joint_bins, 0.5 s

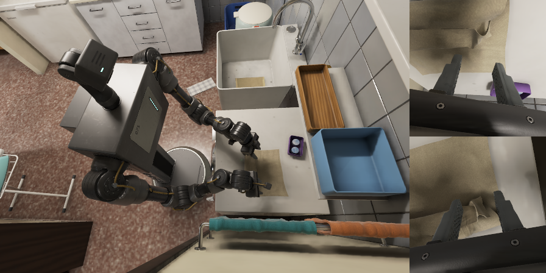R joints 26 0 -26 98 27 -95 -9, 611 -131 75, 47 7 -88, 15 -99 0, 45. L joints 25 -5 -30 98 6 -95 12, 587 43 75, 46 -11 -88, 23 97 0, 45. Torso joints 817. Base. Camera 486 -294 1042, -18 37 -91, 98 17 -12

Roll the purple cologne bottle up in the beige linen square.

141 114 147 95 121 147 117 112 139 121 142 101 125 143 118 110 128 128 128 128
